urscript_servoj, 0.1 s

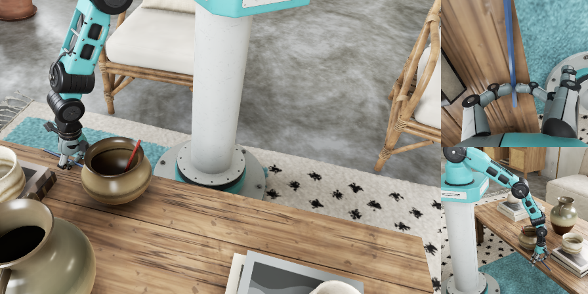R joints -8 115 44 6 17 152, 510 35 382, 7 -9 -99, -83 -56 -1, 4, tips 0 -11 105, 19 74 118, 0 8 106, -19 73 119. Camera 584 856 1158, -43 -60 -67, -85 53 8
servoj([-0.1357, 2.0133, 0.7634, 0.1082, 0.3054, 2.6499])
rq_move(246)
set_thumb([0.000, -0.011, 0.105])
set_index([0.019, 0.074, 0.118])
set_middle([0.000, 0.008, 0.106])
set_ring([-0.019, 0.073, 0.119])

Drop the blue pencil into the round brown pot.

servoj([-0.1349, 2.0147, 0.7654, 0.1097, 0.3060, 2.6486])
rq_move(255)
set_thumb([0.000, -0.007, 0.105])
set_index([0.019, 0.071, 0.120])
set_middle([0.000, 0.004, 0.105])
set_ring([-0.019, 0.069, 0.121])
